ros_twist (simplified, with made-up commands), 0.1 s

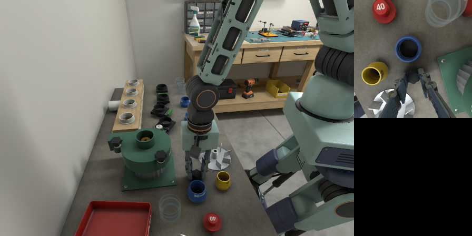R 384 163 28, 0 0 -100, 97 26 0, 28. Base. Camera 356 551 505, 18 -80 -57, -98 -21 -2

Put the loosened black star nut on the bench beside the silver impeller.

twist: {linear: {x: 0.000, y: 0.000, z: 0.000}, angular: {x: 0.00, y: 0.00, z: 0.00}}
gripper: {position: 0.000}
cmd_vel: {linear: {x: 0.000, y: 0.000}, angular: {z: 0.00}}
